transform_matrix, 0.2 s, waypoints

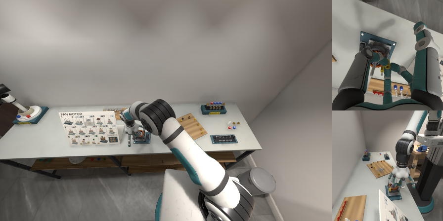R 445 499 971, 0 0 -100, 45 89 0, 7, tips 0 -11 132, 90 -29 145, 7 10 132, -7 10 132, -89 -29 145. Base. Camera 19 200 1808, 64 7 -76, 12 -99 0
matrix: -0.891 0.454 0.000 0.445 0.454 0.891 0.000 0.499 0.000 0.000 -1.000 0.971; gripper: 0.007; thumb: 0.000 -0.011 0.132; index: 0.090 -0.029 0.145; middle: 0.007 0.010 0.132; ring: -0.007 0.010 0.132; little: -0.089 -0.029 0.145
base: 0.000 0.000 0.000

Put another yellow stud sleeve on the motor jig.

matrix: -0.891 0.454 0.001 0.445 0.454 0.891 0.001 0.500 -0.001 0.001 -1.000 0.965; gripper: 0.000; thumb: 0.000 -0.006 0.128; index: 0.090 -0.030 0.145; middle: 0.005 0.007 0.129; ring: -0.003 0.006 0.129; little: -0.089 -0.029 0.146
